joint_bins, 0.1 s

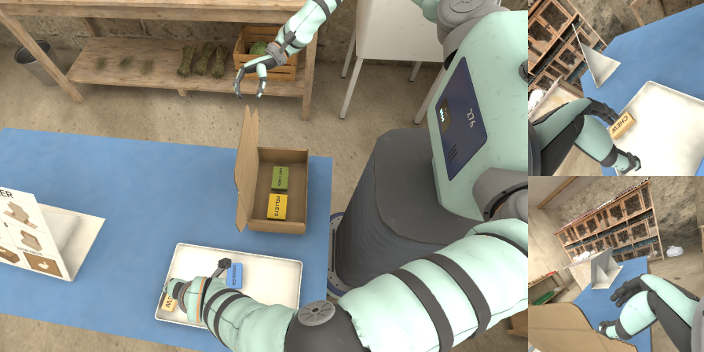R joints 68 78 -82 112 132 4 28, 512 -154 1066, 5 91 -41, 100 -7 -3, 35, tips 12 15 105, 18 63 105, 3 63 106. L joints 94 54 -134 76 63 -11 79, 597 324 884, -1 -1 -100, -100 9 1, 64, tips 13 -1 105, 18 -77 106, 3 -78 106. Torso joints 306. Base. Camera 357 384 1616, 13 -47 -87, -99 -14 -7

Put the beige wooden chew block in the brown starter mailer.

126 127 129 127 128 128 128 111 128 128 128 128 128 128 128 128 128 133 113 105 115 159 147 108 204 128 128 128 128 128 128 128 128 128 129 128 128 128
